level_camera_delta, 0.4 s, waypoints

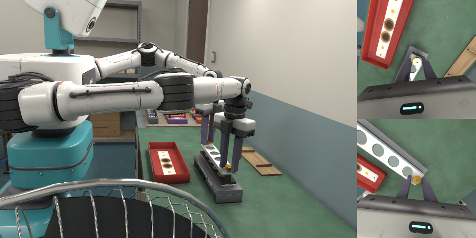R 183 364 795, 0 100 0, 64 0 -77, 35. L 138 364 1035, 0 100 0, 71 0 70, 35. Base. Camera 483, 1 26 97, 100 -5 0

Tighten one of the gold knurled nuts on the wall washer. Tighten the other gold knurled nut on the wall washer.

R500500500500501500489 L500501500500501500487 B500500500
